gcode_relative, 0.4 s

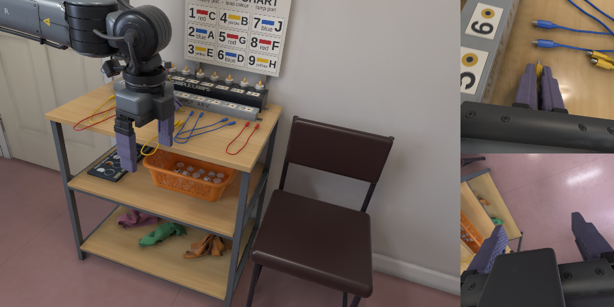R 524 -105 233, 0 0 -100, 0 -100 0, 94. L 186 483 19, 75 13 -65, 18 -98 1, 10. Base. Camera 869 -522 564, -34 78 -52, 89 45 9

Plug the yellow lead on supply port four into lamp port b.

T2 G91 G1 X-1.9 Y2.0 Z24.7 A0.2 B2.2 C-0.4 S0.4
